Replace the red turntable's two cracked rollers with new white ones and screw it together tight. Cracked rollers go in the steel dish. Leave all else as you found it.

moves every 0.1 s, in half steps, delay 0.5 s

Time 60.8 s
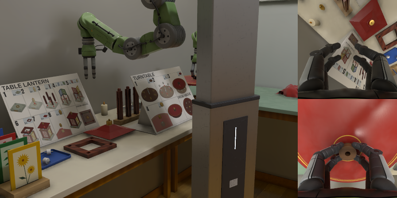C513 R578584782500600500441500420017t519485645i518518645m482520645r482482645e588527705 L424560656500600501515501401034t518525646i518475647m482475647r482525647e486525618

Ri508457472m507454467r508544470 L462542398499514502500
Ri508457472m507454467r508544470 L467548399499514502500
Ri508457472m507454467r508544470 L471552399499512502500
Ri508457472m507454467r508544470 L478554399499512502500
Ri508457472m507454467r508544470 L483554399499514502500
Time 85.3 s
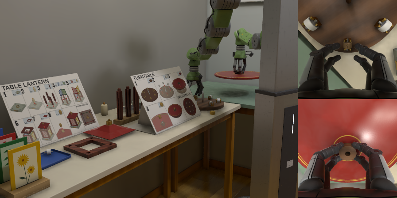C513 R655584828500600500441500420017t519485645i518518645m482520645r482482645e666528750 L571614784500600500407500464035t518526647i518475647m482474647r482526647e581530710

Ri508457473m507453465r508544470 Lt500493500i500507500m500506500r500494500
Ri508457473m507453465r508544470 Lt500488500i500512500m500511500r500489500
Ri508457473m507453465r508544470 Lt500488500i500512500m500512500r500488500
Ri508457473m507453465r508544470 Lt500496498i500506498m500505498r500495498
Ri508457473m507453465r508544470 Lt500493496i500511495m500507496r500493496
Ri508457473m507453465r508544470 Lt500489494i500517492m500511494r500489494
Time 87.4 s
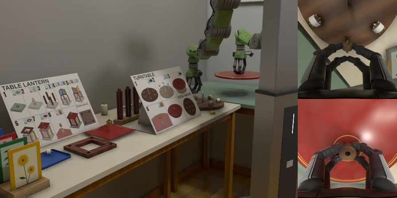C513 R655584828500600500441500420017t519485645i518518645m482520645r482482645e666528751 L568604783500600501415501448018t518517647i518483647m482494642r482506642e579532705

Ri508457473m507453465r508544470 L450492478500430500500
Ri508457473m507453465r508544470 L448492477500430500500
Ri508457473m507453465r508544470 L448492477500430500500
Ri508457473m507453465r508544470 L448492477500430500500
Ri508457473m507453465r508544470 L450492478500430500500
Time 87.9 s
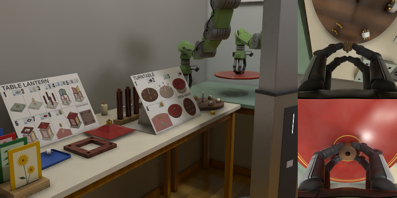C513 R655584828500600500441500420017t519485645i518518645m482520645r482482645e666528751 L554601778500600500463500407018t518517647i518483647m482494642r482506642e574534702

Ri508457473m507453465r508544470 L452494479500432500500
Ri508457473m507453465r508544470 L458494481499440502500
Ri508457473m507453465r508544470 L467494484499454502500
Ri508457473m507453465r508544470 L480494490502472501500
Ri508457473m507453465r508544470 L491496492502488501500
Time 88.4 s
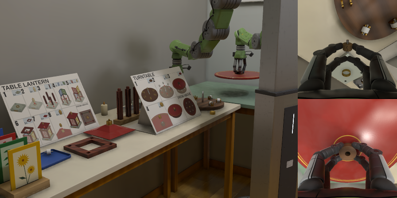C513 R655584828500600500441500420017t519485645i518518645m482520645r482482645e666528751 L541599773500600500528500404018t518517647i518483647m482494642r482506642e568534700

Ri508457473m507453465r508544470
Ri508457473m507453465r508544470
Ri508457473m507453465r508544470
Ri508457473m507453465r508544470 L499498497 B500502500
Ri508457473m507453465r508544470 B500510500
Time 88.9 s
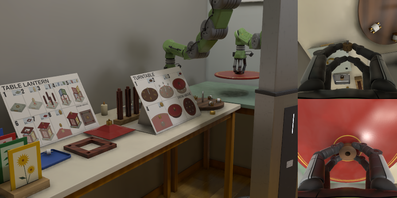C513 R655584828500600500441500420017t519485645i518518645m482520645r482482645e666528751 L532599770500600500565500424018t518517647i518483647m482494642r482506642e565534699

Ri508457473m507453465r508544470 B499521500
Ri508457473m507453465r508544470 L495498492501500498500 B499532500
Ri508458473m507453465r508544470 B498541500
Ri508457473m507453465r508544470 B498549500
Ri508457473m507453465r508544470 B498556500
Ri508457473m507453465r508544470 B498561500
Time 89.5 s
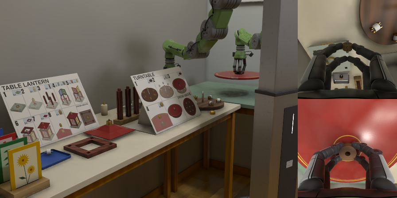C513 R654585827500600500441500420017t519485645i518518645m482520645r482482645e662528748 L531598769499600500565500424018t518517647i518483647m482494642r482506642e562534697

Ri508457473m507453465r508544470 B498563500
Ri508457473m507453465r508544470 L501498498 B498564501
Ri508457473m507453465r508544470 B498563501
Ri508457473m507453465r508544470 B497560500
Ri508457473m507453465r508544470 B498554500
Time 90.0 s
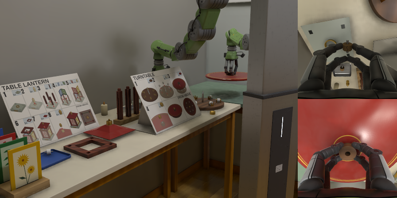C513 R632584812500600500441500420017t519485645i518518645m482520645r482482645e640528733 L509598754500600500565500424018t518517647i518483647m482494642r482506642e539534681

Ri508457473m507453465r508544470 B498547500
Ri508457473m507453465r508544470 B499539500
Ri508457473m507453465r508544470 B499530500
Ri508457473m507453465r508544470 B499520500
Ri508457473m507453465r508544470
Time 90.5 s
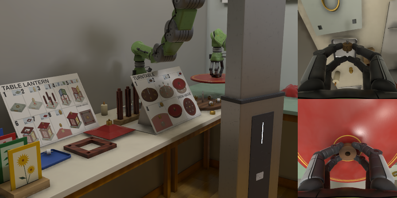C513 R605584793500600500441500420017t519485645i518518645m482520645r482482645e613528715 L481599735500600500565500424018t518517647i518483647m482494642r482506642e513534663

Ri508457473m507453465r508544470
Ri508457473m507453465r508544470
Ri508457473m507453465r508544470
Ri508457473m507453465r508544470
Ri508457473m507453465r508544470
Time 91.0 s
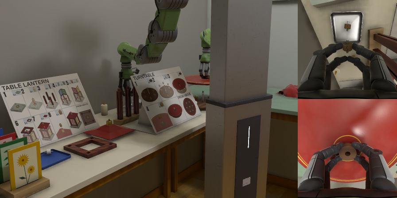C513 R591584784501600500441501419017t519485645i518518645m482520645r482482645e602528707 L467599725500600500565500424018t518517647i518483647m482494642r482506642e501534655

Ri508457473m507453465r508544470
Ri508457473m507453465r508544470
Ri508457473m507453465r508544470
Ri508457473m507453465r508544470
Ri508457473m507453465r508544470 L502500497
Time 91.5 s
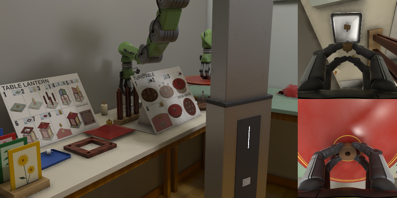C513 R592585784500600500441500420017t519485645i518518645m482520645r482482645e602528707 L469598726500600500565500424018t518517647i518483647m482494642r482506642e501534655

Ri508457473m507453465r508544470 L500516496
Ri508457473m507453465r508544470 L500534496500498500500
Ri508457473m507453465r508544470 L500544496500496500500
Ri508457473m507453465r508544470 L500546496
Ri508457473m507453465r508544470 L500542496
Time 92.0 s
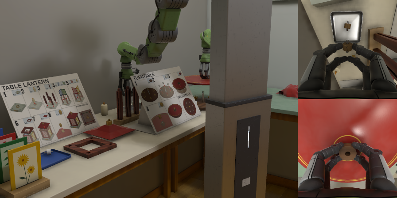C513 R591584784500600500441500419017t519485645i518518645m482520645r482482645e602528707 L468598726500600500565500424018t518517647i518483647m482494642r482506642e501534655

Ri508457473m507453465r508544470 L502538497
Ri508457473m507453465r508544470 L502534497
Ri508457473m507453465r508544470 L500534496
Ri508457473m507453465r508544470 L499534494
Ri508457473m507453465r508544470 L499530494
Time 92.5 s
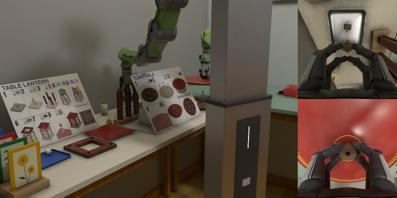C513 R591584784500600500441500419017t519485645i518518645m482520645r482482645e602528707 L468608726500600499566500425018t518517647i518483647m482494642r482506642e501534656

Ri508457473m507453465r508544470 L499518494
Ri508457473m507453465r508544470 L499504497
Ri508457473m507453465r508544470
Ri508457473m507453465r508544470
Ri508457473m507453465r508544470 Lt500490496i500514495m500503499r500497499
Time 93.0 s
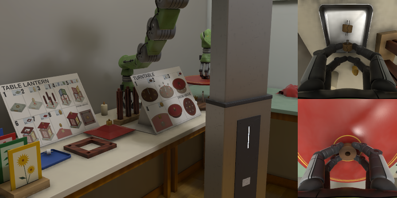C513 R591584784500600500441500419017t519485645i518518645m482520645r482482645e602528707 L468619726500600499566500425018t518517647i518483646m482494642r482506642e500533659

Ri508457473m507453465r508544470 Lt500496499i500505499m500501500r500499500
Ri508457473m507453465r508544470 Lt500501500i500499500m500499500r500501500
Ri508457473m507453465r508544470 Lt500501500i500499500m500499500r500501500
Ri508457473m507453465r508544470 Lt500502500i500499500m500498500r500502500
Ri508457473m507453465r508544470 Lt500502500i500498500m500497500r500503500
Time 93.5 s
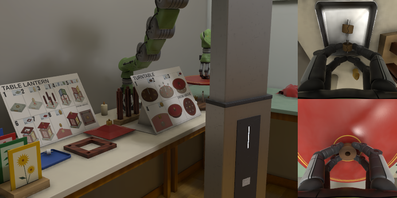C513 R591584784500600500441500419017t519485645i518518645m482520645r482482645e602528707 L468621726500600500566500425018t518517647i518483646m482494642r482506642e500532659

Ri508457473m507453465r508544470 Lt500505500i500495500m500493501r500507501
Ri508457473m507453465r508544470 Lm500490502r500510502
Ri508457473m507453465r508544470 Li500498500m500489503r500511503
Ri508457473m507453465r508544470 Lm500492503
Ri508457473m507453465r508544470 Lm500495502r500505502
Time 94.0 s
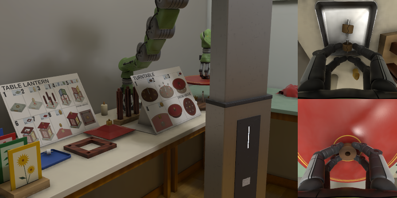C513 R591584784500600500441500419017t519485645i518518645m482520645r482482645e602528707 L468621726500600500566500425022t518519647i518480647m482492643r482508643e500532659

Ri508458473m507453465r508544470 Lm500497501r500503501
Ri508458473m507453465r508544470
Ri508457473m507453465r508544470
Ri508457473m507453465r508544470 Lm500499500r500501500
Ri508457473m507453465r508544470 L500494496t500501499i500498499m500498500r500502500
